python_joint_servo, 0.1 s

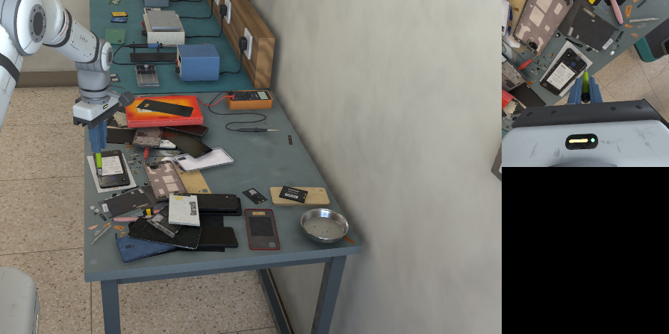R joints -69 45 80 0 56 -76, 284 589 120, 0 -2 -100, -57 -82 2, 13. Torso joints 462. Camera 306 -590 837, 24 80 -55, 97 -23 8
arm.servo_j([-1.209, 0.792, 1.396, -0.005, 0.975, -1.318])
arm.gripper.move(0.013)
torso.move(0.462)

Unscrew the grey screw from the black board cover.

arm.servo_j([-1.210, 0.792, 1.398, -0.007, 0.972, -0.792])
arm.gripper.move(0.000)
